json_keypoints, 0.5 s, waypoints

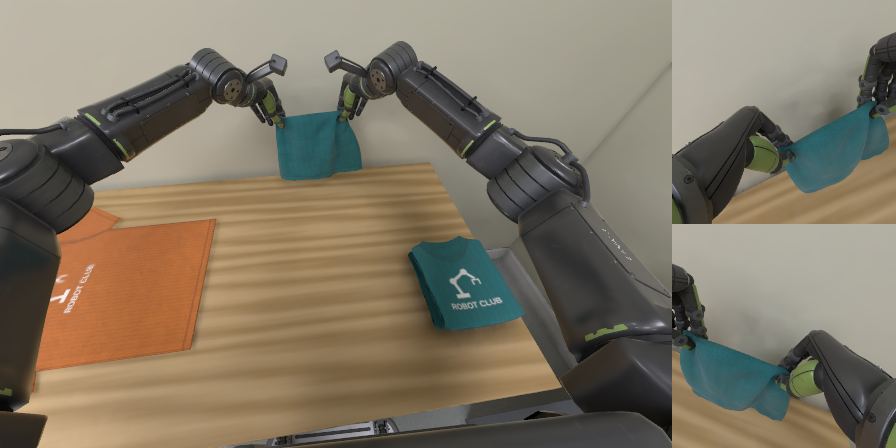R 735 -76 260, 22 30 -93, 97 1 23, 2, tips 13 36 125, 18 54 126, 4 54 126, -13 47 122, -27 49 110. L 730 76 257, 21 -31 -93, -98 1 -22, 2, tips 15 -35 125, 21 -52 126, 4 -52 126, -13 -47 121, -28 -49 109. Base. Head -5 50. Camera 103 -6 593, 64 -6 -77, -9 -100 0
{"right": {"points": [708.8, -111.7, 371.6, 723.8, -75.7, 257.5, 745.6, -75.4, 262.7], "thumb": [12.5, 36.3, 124.6], "index": [18.2, 53.6, 126.3], "middle": [4.0, 54.0, 125.7], "ring": [-12.8, 47.0, 121.8], "little": [-27.3, 49.4, 109.5]}, "left": {"points": [705.0, 112.9, 368.4, 718.7, 76.0, 254.4, 740.6, 75.9, 259.3], "thumb": [15.2, -34.6, 125.4], "index": [21.3, -52.0, 126.2], "middle": [4.3, -52.2, 125.7], "ring": [-13.0, -46.5, 121.4], "little": [-27.5, -49.0, 109.3]}, "base": [0.0, 0.0, 0.000], "head": [-0.088, 0.872]}

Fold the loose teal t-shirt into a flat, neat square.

{"right": {"points": [704.3, -108.3, 323.1, 715.7, -72.8, 208.6, 735.3, -72.6, 212.3], "thumb": [16.9, 59.1, 115.8], "index": [19.3, 37.7, 120.0], "middle": [4.7, 47.7, 123.0], "little": [-27.1, 50.2, 109.5]}, "left": {"points": [699.8, 116.8, 320.3, 709.9, 79.8, 206.1, 729.6, 79.7, 209.6], "thumb": [17.2, -60.7, 116.0], "index": [19.6, -37.0, 120.2], "middle": [4.7, -44.8, 122.1]}, "head": [-0.090, 0.872]}
